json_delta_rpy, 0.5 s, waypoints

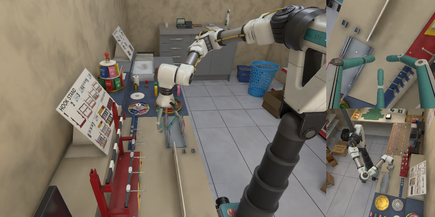R 488 -211 156, 6 0 -100, 100 0 6, 31, tips 0 -22 199, 19 11 199, -19 11 200. Base. Camera 531 526 760, -5 -83 -55, -100 6 0

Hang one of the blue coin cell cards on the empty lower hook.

{"arm": {"position": {"x": -36.3, "y": -50.1, "z": -35.9}, "rotation": {"roll": 0.0, "pitch": -0.4, "yaw": 0.0}, "thumb": {"thumb_x": 0.0, "thumb_y": -0.1, "thumb_z": 0.0}, "index": {"index_x": 0.4, "index_y": 0.4, "index_z": -0.1}, "middle": {"middle_x": -0.1, "middle_y": 0.0, "middle_z": -0.1}}}
